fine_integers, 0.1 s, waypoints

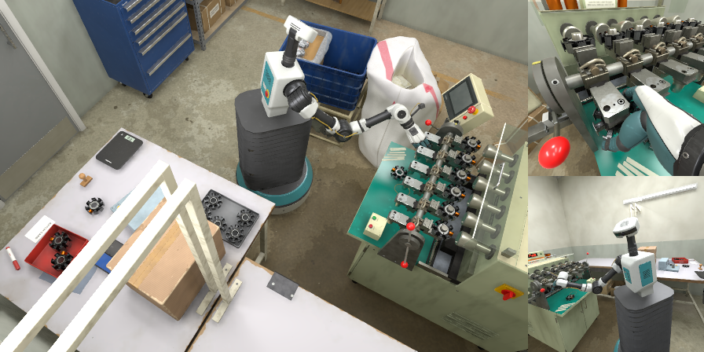R 676 -465 889, 62 -7 -78, -5 -100 5, 80, tips 12 0 124, 21 95 125, 3 95 125, -13 88 121, -28 91 109. Base. Camera -479 -1375 2469, 15 51 -85, 96 -28 0
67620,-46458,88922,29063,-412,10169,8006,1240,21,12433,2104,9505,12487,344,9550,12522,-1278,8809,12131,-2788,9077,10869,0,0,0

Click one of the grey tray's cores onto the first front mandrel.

67481,-46400,88389,29022,-382,10042,6570,1949,6035,10943,1993,6023,12284,455,7652,12323,-1227,8560,12132,-2802,9163,10879,-8,2,0
